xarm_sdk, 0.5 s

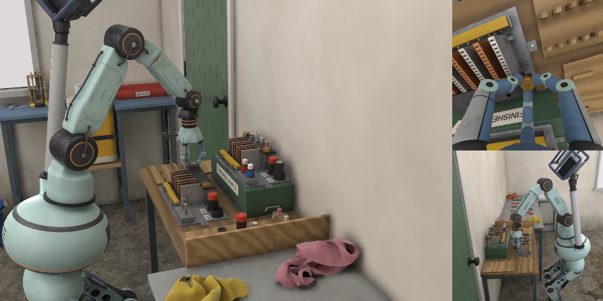R 389 163 85, 0 0 -100, 74 67 0, 19, tips 0 -17 146, 16 8 146, -15 9 146. Base. Camera -87 -1645 782, 31 89 -33, 94 -33 -1
arm.set_servo_cartesian([389.2, 163.3, 85.2, -179.9, 0.0, 132.0])
arm.set_gripper_position(116)
arm.move_thumb(0.0, -17.4, 146.3)
arm.move_index(15.6, 8.4, 146.1)
arm.move_middle(-15.3, 9.4, 146.0)
base.move(0.0, 0.0, 0.0)

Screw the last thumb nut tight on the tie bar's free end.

arm.set_servo_cartesian([389.1, 162.7, 86.0, -179.8, 0.0, 88.6])
arm.set_gripper_position(29)
arm.move_thumb(0.0, -7.6, 141.9)
arm.move_index(1.7, 4.2, 139.1)
arm.move_middle(-4.2, -0.7, 138.9)
